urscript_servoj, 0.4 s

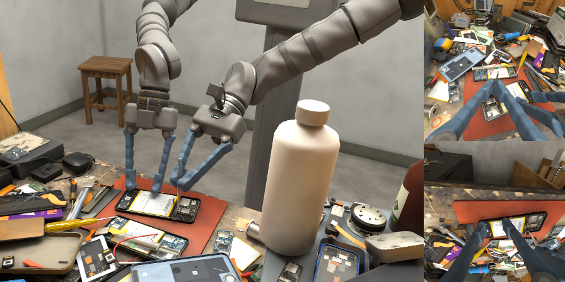R joints 66 4 -77 50 74 -70 44, 727 19 32, 39 17 -91, -41 91 0, 36. L joints 87 23 -125 87 33 -59 -56, 731 118 82, 82 -4 -57, -7 -100 -3, 1. Camera 1162 446 455, -75 -47 -47, -55 83 6
servoj([1.1498, 0.0701, -1.3442, 0.8777, 1.2857, -1.2229, 0.7645]) # right
rq_move(181) # right
servoj([1.5192, 0.3955, -2.1776, 1.5145, 0.5738, -1.0246, -0.9740]) # left
rq_move(253) # left

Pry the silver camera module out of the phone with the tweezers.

servoj([1.1480, 0.0686, -1.3448, 0.8734, 1.2855, -1.2200, 0.7610]) # right
servoj([1.5224, 0.3982, -2.1789, 1.5067, 0.5725, -1.0117, -0.9817]) # left
rq_move(254) # left
